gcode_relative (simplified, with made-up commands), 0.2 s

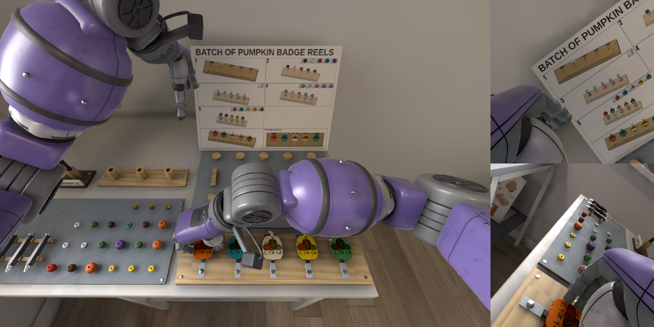R 319 91 33, 1 0 -100, 3 100 0, 39, tips 15 19 124, 23 73 126, 6 72 125, -10 41 60. L 563 125 236, -1 0 -100, -100 0 1, 96, tips 15 12 123, 21 -106 124, 4 -106 125, -13 -107 122. Base. Head 0 50. Camera 177 0 476, 64 0 -77, 0 -100 0

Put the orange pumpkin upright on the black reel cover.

T1 G91 G1 X0.0 Y0.0 Z0.0 A0.0 B0.0 C0.0 S23.7
T1 M100 (thumb) 0.8 -2.6 0.8
T1 M100 (index) 0.0 1.0 0.3
